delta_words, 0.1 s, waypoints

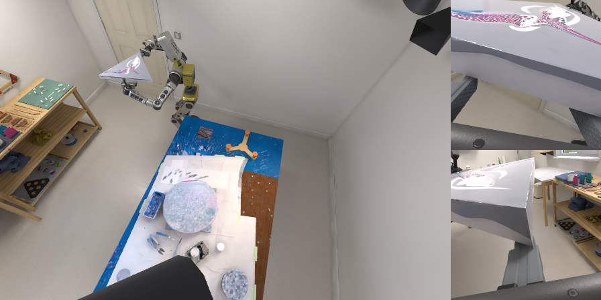R -852 1370 2101, -46 15 -87, -89 -8 46, 0. L -856 1372 1687, -18 24 95, 98 6 17, 110. Base. Camera 2489, 6 83 55, 100 -7 0

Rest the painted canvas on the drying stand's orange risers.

R right 1 up 1 away 1 tipaway 0 open 1 L up 1 tipaway 0 B491501470
